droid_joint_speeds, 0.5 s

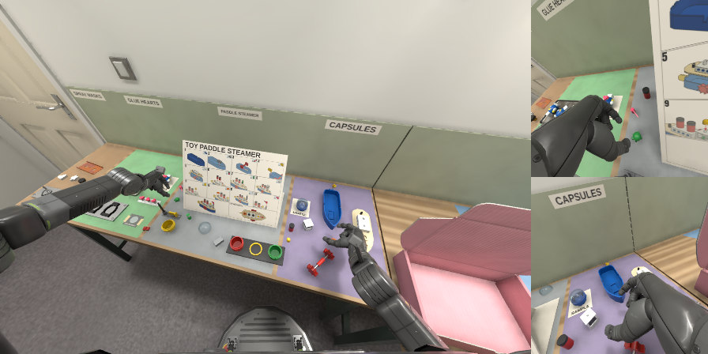R joints -25 32 -14 129 -21 -52 114, 366 -240 92, 60 44 -66, 60 -80 1, 40, tips 15 9 125, 15 84 126, 6 44 74, -10 40 66, -21 39 59. L joints 66 58 -90 72 61 -31 56, 574 418 76, 7 -21 -97, -94 -35 0, 18, tips 15 -24 124, 15 -71 126, 6 -44 74, -10 -40 66, -21 -39 60. Torso joints 383. Base. Head -1 46. Camera 71 0 677, 70 -1 -72, -1 -100 0

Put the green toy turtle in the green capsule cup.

[0.00, 0.00, 0.00, 0.00, 0.00, 0.00, 0.00, 0.58, 0.000, 0.000, 0.000, 0.000, 0.000, 0.000, 0.000, 0.000, 0.000, 0.000, 0.000, 0.000, 0.000, 0.000, 0.000, -0.18, -0.18, 0.02, -0.22, -0.15, 0.17, 0.11, 0.81, 0.000, 0.000, 0.000, 0.000, 0.000, 0.000, 0.000, 0.000, 0.000, 0.000, 0.000, 0.000, 0.000, 0.000, 0.000, 0.000, 0.000, 0.000, 0.000, 0.00, 0.00]
